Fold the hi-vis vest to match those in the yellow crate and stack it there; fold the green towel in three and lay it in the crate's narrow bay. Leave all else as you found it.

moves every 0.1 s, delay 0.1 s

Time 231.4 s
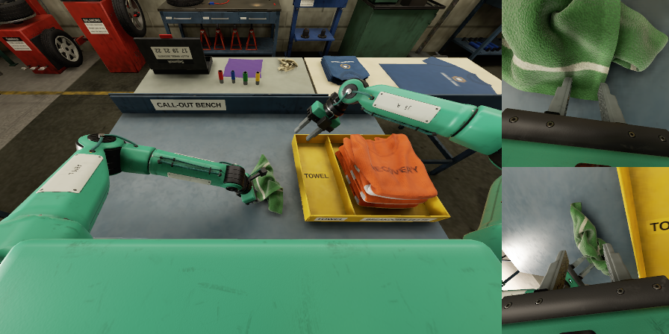C557 R553623368449586501585550482050e641563298 L509673324540591509522500403037e400593319 E500556

L499502499
hold
L499502499500500501495
hold
L499501499
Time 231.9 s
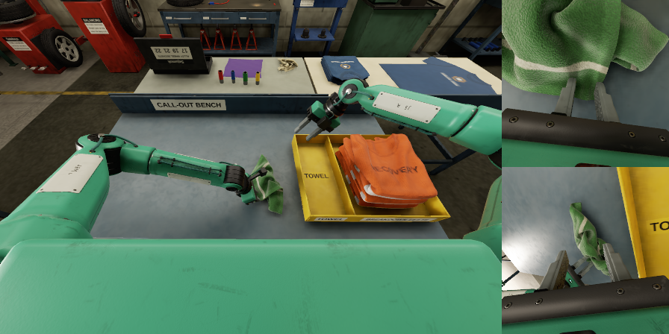C557 R553623368449586501585550482050e641563298 L509673324540591509522500403027e400593319 E500556

hold
L499502499500500500495
hold
hold
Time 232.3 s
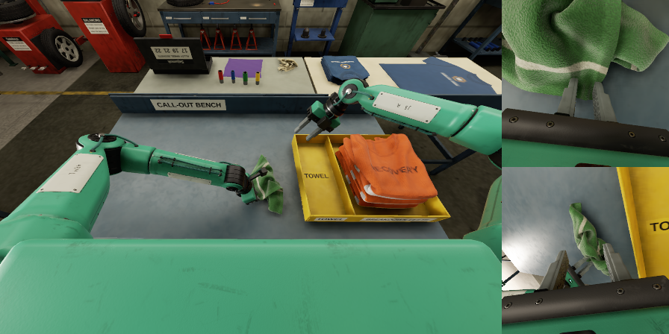C557 R553623367449586501585550482050e641563298 L509673324540591509522500403022e400593319 E500556

hold
L499501499500500500494
L499502499
hold
hold
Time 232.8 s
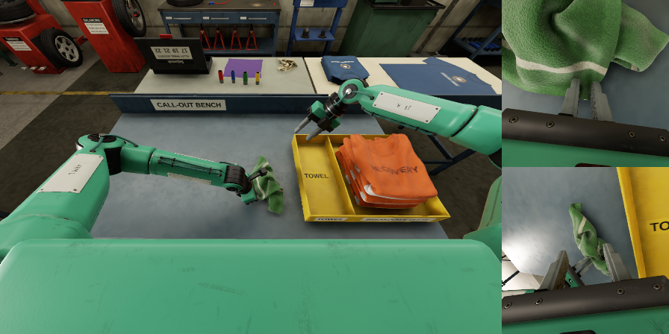C557 R553623368449586501585550482050e641563298 L509673324540591509522500403016e400593319 E500556

L500501499499500500495
hold
L499502499500500500500
hold
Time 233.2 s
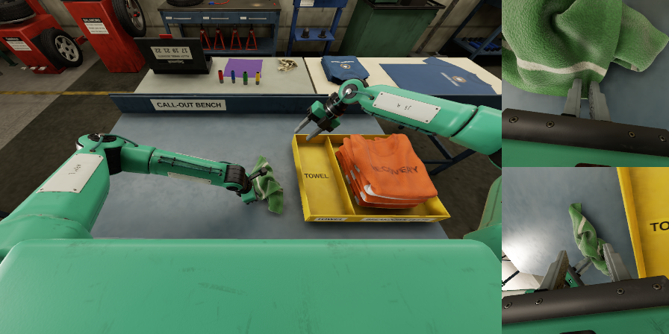C557 R553623367449586501585550482050e641563298 L509673324540591509522499403012e400592319 E500556

L499502498500500500494
L499502498500500500494
hold
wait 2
L499502499500500500490
